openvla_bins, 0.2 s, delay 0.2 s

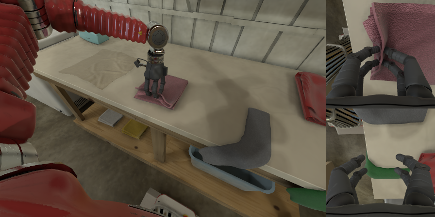R 458 69 315, 0 66 75, 46 -66 59, 70, tips 18 -43 147, 18 43 147, -18 43 147, -18 -43 147. L -36 -65 593, -6 75 66, 41 -59 70, 3, tips 18 11 145, 18 -8 144, -18 -9 144, -18 8 144. Camera 438, 0 -66 -75

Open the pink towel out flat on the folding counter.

128 128 128 128 128 128 142 128 128 128 128 128 128 128 128 128 128 128 128 126 130 126 131 129 127 46 129 131 128 128 124 129 128 124 129 128 132 128
